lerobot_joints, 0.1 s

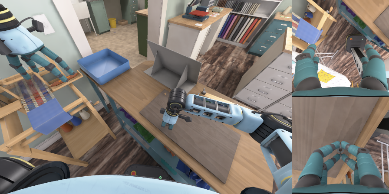R joints 62 37 -81 117 -114 93 94, 372 -84 49, 0 0 -100, -96 28 0, 0, tips 19 -6 130, 19 7 131, -19 7 131, -19 -6 131. L joints 154 76 -121 110 115 -114 125, 363 361 363, 0 0 -100, 0 -100 0, 112, tips 19 66 131, 19 -66 131, -19 -66 131, -19 66 131. Torso joints 704. Base. Camera 128 10 578, 62 7 -78, 11 -99 0
{"right_j1.pos": 62.0, "right_j2.pos": 36.8, "right_j3.pos": -80.7, "right_j4.pos": 117.3, "right_j5.pos": -113.7, "right_j6.pos": 92.9, "right_j7.pos": 94.2, "right_grip.pos": 0, "right_thumb_x.pos": 18.9, "right_thumb_y.pos": -6.2, "right_thumb_z.pos": 129.9, "right_index_x.pos": 18.6, "right_index_y.pos": 7.2, "right_index_z.pos": 130.6, "right_middle_x.pos": -18.6, "right_middle_y.pos": 7.2, "right_middle_z.pos": 130.6, "right_ring_x.pos": -18.6, "right_ring_y.pos": -6.3, "right_ring_z.pos": 130.8, "left_j1.pos": 153.8, "left_j2.pos": 75.8, "left_j3.pos": -120.9, "left_j4.pos": 109.8, "left_j5.pos": 114.9, "left_j6.pos": -114.4, "left_j7.pos": 125.4, "left_grip.pos": 100, "left_thumb_x.pos": 18.6, "left_thumb_y.pos": 66.1, "left_thumb_z.pos": 131.0, "left_index_x.pos": 18.6, "left_index_y.pos": -66.1, "left_index_z.pos": 131.0, "left_middle_x.pos": -18.6, "left_middle_y.pos": -66.1, "left_middle_z.pos": 131.0, "left_ring_x.pos": -18.6, "left_ring_y.pos": 66.1, "left_ring_z.pos": 131.0, "t1.pos": 704.1, "forward.pos": 0.0, "left.pos": 0.0, "turn_left.pos": 0.0}

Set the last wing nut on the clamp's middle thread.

{"right_j1.pos": 63.7, "right_j2.pos": 47.6, "right_j3.pos": -77.6, "right_j4.pos": 118.8, "right_j5.pos": -109.1, "right_j6.pos": 91.8, "right_j7.pos": 81.6, "right_grip.pos": 0, "right_thumb_x.pos": 18.9, "right_thumb_y.pos": 14.7, "right_thumb_z.pos": 116.9, "right_index_x.pos": 18.6, "right_index_y.pos": -25.8, "right_index_z.pos": 106.3, "right_middle_x.pos": -18.6, "right_middle_y.pos": -25.9, "right_middle_z.pos": 106.2, "right_ring_x.pos": -18.6, "right_ring_y.pos": 28.0, "right_ring_z.pos": 105.3, "left_j1.pos": 153.8, "left_j2.pos": 75.8, "left_j3.pos": -120.9, "left_j4.pos": 109.9, "left_j5.pos": 114.9, "left_j6.pos": -114.4, "left_j7.pos": 125.4, "left_grip.pos": 100, "left_thumb_x.pos": 18.6, "left_thumb_y.pos": 66.1, "left_thumb_z.pos": 131.0, "left_index_x.pos": 18.6, "left_index_y.pos": -66.1, "left_index_z.pos": 131.0, "left_middle_x.pos": -18.6, "left_middle_y.pos": -66.1, "left_middle_z.pos": 131.0, "left_ring_x.pos": -18.6, "left_ring_y.pos": 66.1, "left_ring_z.pos": 131.0, "t1.pos": 704.1, "forward.pos": 0.1, "left.pos": 0.0, "turn_left.pos": 0.0}
